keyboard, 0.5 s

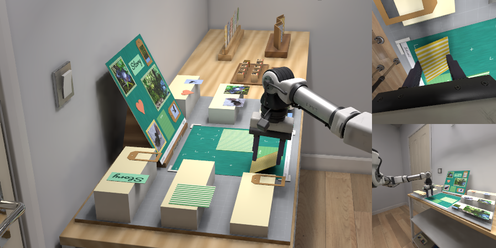R 199 698 1326, -10 99 2, -97 -10 22, 53. Base. Camera 746, -1 41 91, 100 3 0

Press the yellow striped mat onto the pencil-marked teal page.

> d1 f4 k1 l4
